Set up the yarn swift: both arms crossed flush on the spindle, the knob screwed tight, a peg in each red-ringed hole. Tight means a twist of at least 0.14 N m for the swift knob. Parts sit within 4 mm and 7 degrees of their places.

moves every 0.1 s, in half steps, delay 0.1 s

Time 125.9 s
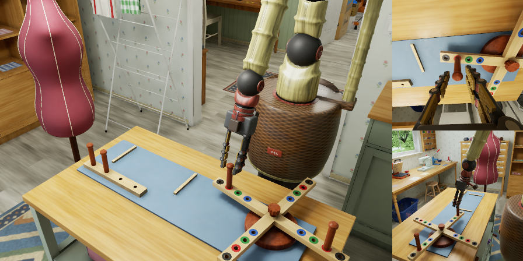C532 R529674478483596478579500439044e569518533

hold
hold
hold
hold
R492500503
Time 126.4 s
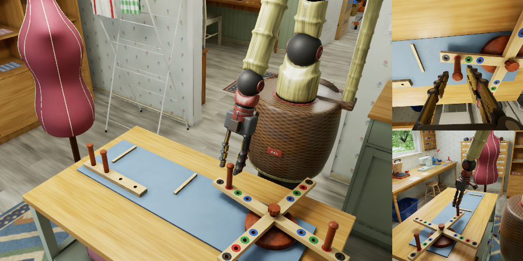C532 R529674478483596478579500439046e569518533

hold
hold
hold
R494470501498500498500
R488440503498502498500
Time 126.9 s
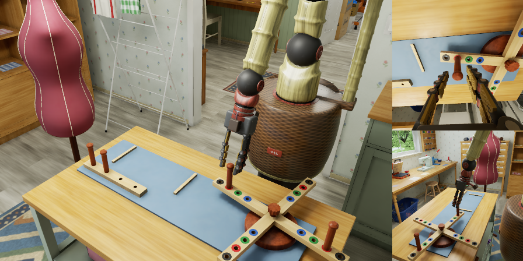C532 R529674478483596478579500439046e569518533

R456430515498508500500
R420450531498512502500
R391476535498516504500
R381494538498518504500
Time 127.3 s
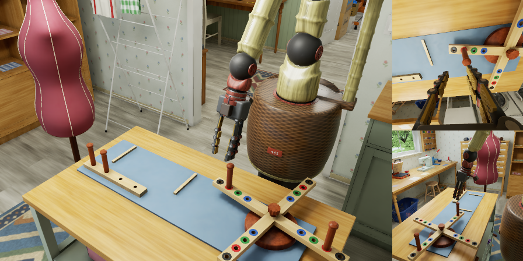C532 R519661481481595477576499434046e572513541

R380508540498518504500
R380512542497518506500
R382514542499518506500
R382516542499518506500
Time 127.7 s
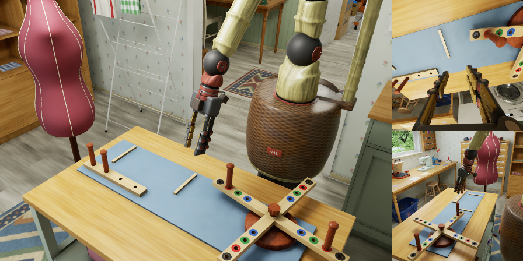C532 R496662489476594477567499426046e563516542

R382516542497518506500
R382518544497518506500
R382516544497518506500
R380516542499518506500
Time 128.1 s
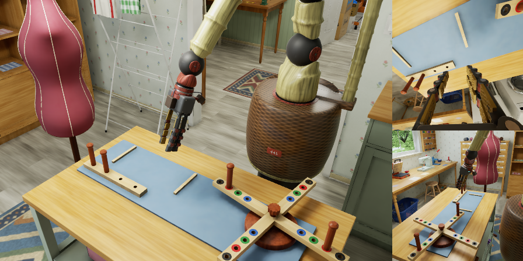C532 R474665497471593479558500418046e551521543

R382516540499520506500
R382516540497520506500
R382518540497518506500
R382520540497518506500
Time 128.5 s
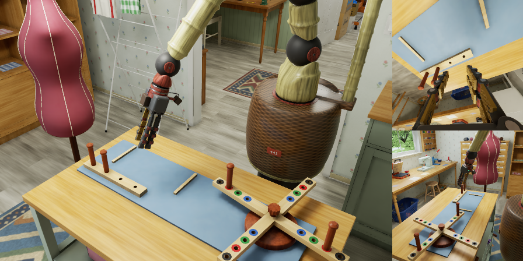C532 R451667504465592481547499412046e539527543

R385526539497518506500
R387530533497518506500
R400538526499516506500
R416544516499514506500
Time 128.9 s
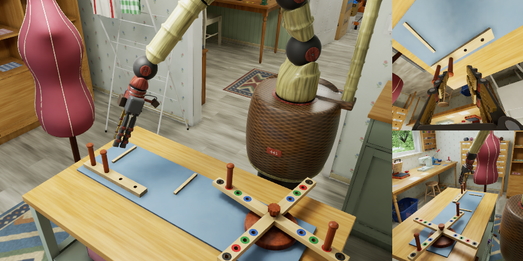C532 R428671512461591484536499407046e525537545

R441548507500510504500
R460548499
R474542495500502502500
R480538496
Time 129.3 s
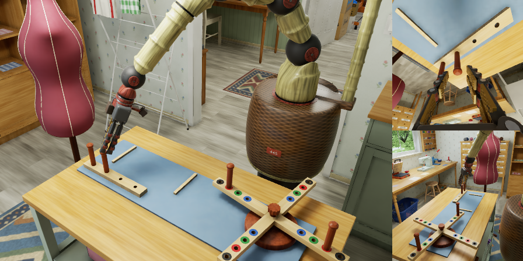C532 R418680513458590486530499405046e516546544

R484530496
R488526499
R490516499
R494508499
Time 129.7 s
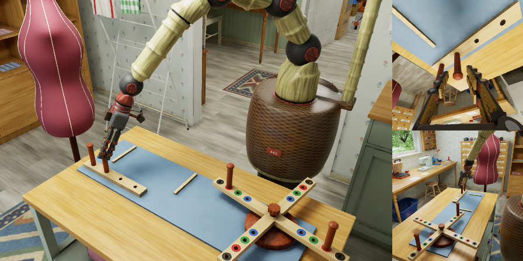C532 R415685512458590486530499405046e513551543

hold
hold
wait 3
R496504500
hold
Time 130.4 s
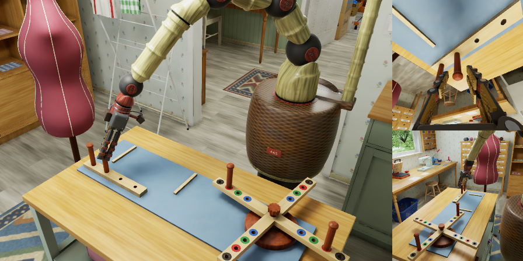C532 R415686512458590486530499405046e513552543

hold
hold
R498504502500500500468
hold
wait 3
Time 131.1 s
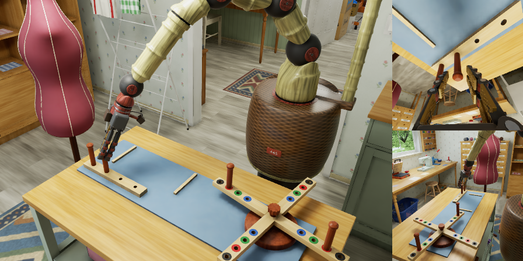C532 R415686512458590486530499405044e513552543

hold
hold
hold
hold
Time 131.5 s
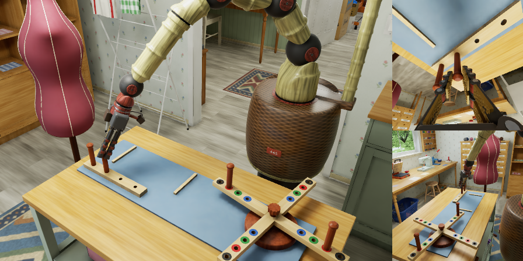C532 R415686512458590486530499405024e513552543

hold
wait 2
R496472500
R500442496
R518422480500494500500
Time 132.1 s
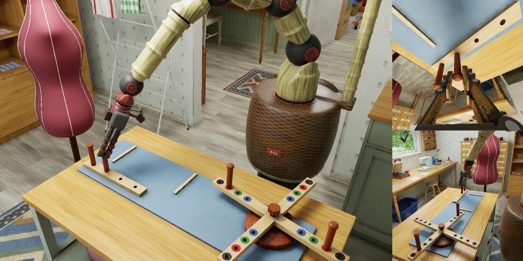C532 R415682512457589486530499405023e513551543

R545434459500488498500
R564452439500482500500
R575470428500482498500
R581484425500482498500
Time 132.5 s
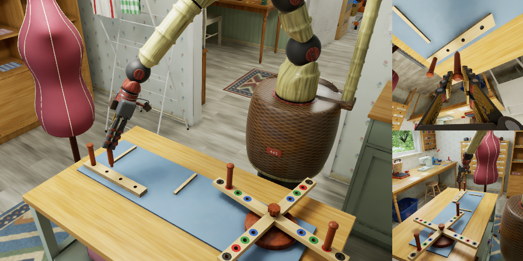C532 R426669503458589482538500408023e522540542

R580488423498482498500
R582492423498480498500
R583494425498480498500
R584494423500480500500
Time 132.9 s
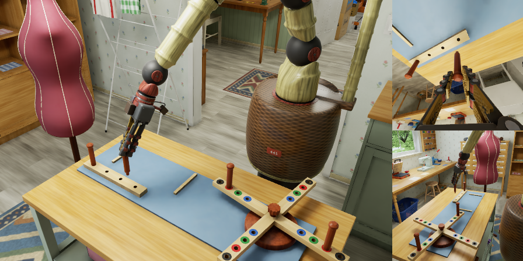C532 R443667488461589477550499413023e532534537

R584494423500482498500
R582494423500482498500
R580494423498482498500
R582494423498480498500
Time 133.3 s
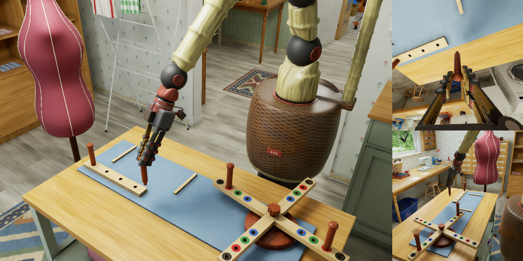C532 R461665473464590473560500420023e541530532

R582492423498480498500
R583494425500480498500
R583494425500482500500
R581494425498482500500
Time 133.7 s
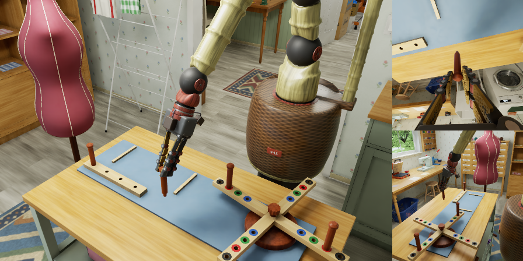C532 R478663458469590469570500429023e549527527

R581494425498482498500
R581494425498480498500
R581494425498480498500
R582494423498482498500
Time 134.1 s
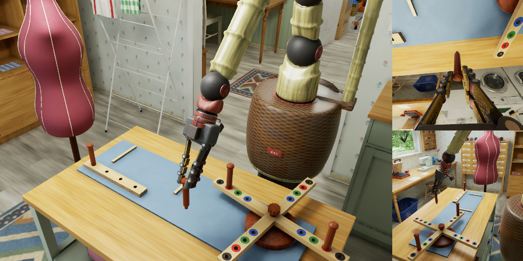C532 R496662442472589465579500438023e557525522

R582494423500482498500
R582494423500480498500
R581496425498480498500
R579498429498482498500
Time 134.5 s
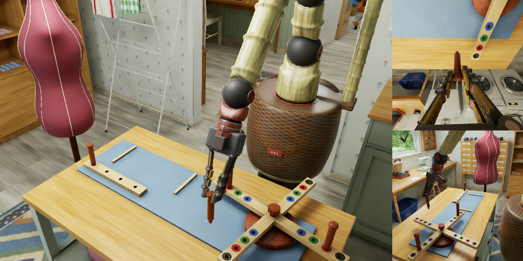C532 R513660427477590462586500449023e564524517

R572502434498484498500
R552514452498488498500
R528524471498492500500
R508522487500494500500
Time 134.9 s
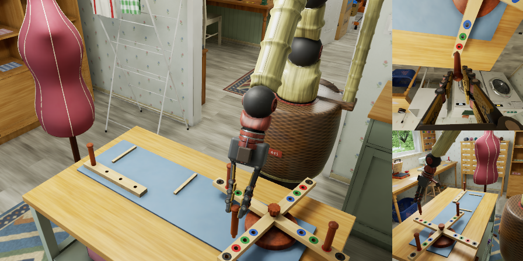C532 R527661415482590460590499457023e569526511

R501512494
hold
hold
hold
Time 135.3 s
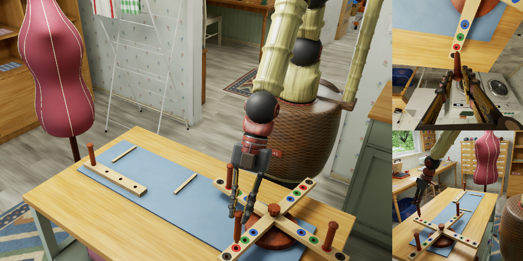C532 R528663414482590459591500459023e569527509

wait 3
R494504501
R494508503
R494512503
R494514503498500500500
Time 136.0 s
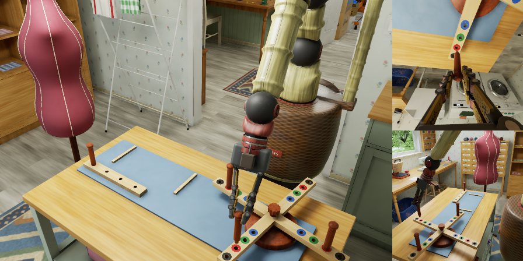C532 R528664414482590459591500459023e569528509

R494514503
R495516505
R493514505
R493514505
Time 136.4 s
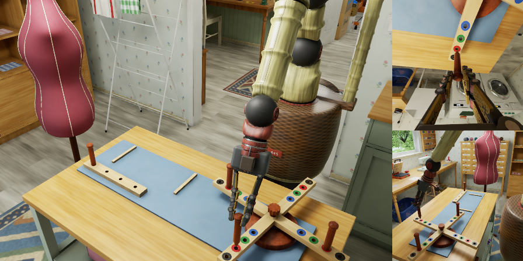C532 R529667415482589459591499459023e568529508

R491514505
R493514505
R492514503
R494514503
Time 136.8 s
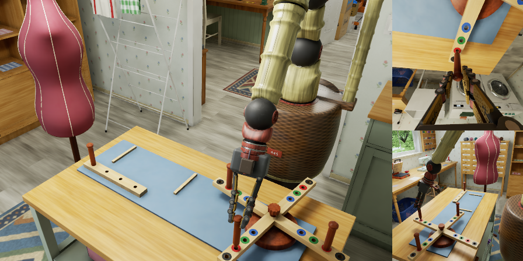C532 R528669415482589458591499459023e568530507

R491516505
R491514505
R492514503
R492514503
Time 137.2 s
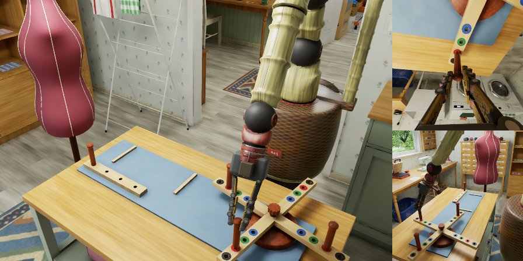C532 R528672415482589459591499459023e567532506

R492514503
R492514503
R492512503
hold
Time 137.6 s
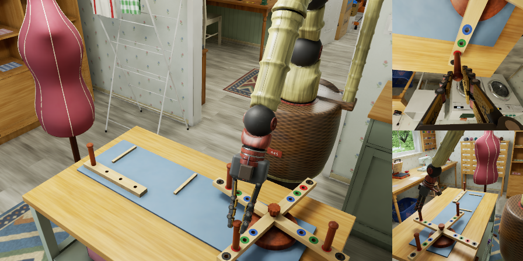C532 R528674415482589459591499459023e567533505

hold
hold
R491502505500500500523
hold
hold
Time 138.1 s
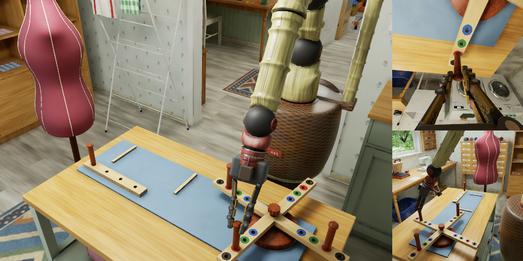C532 R528674415481589459591500458023e567533505

hold
hold
hold
hold
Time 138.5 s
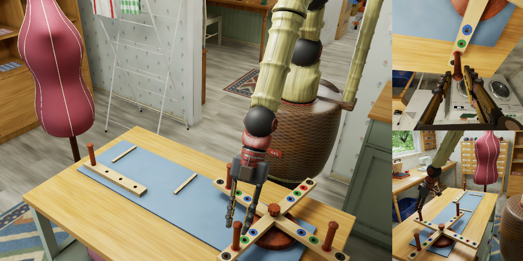C532 R528674415481589459591500458037e567533505

hold
hold
hold
hold
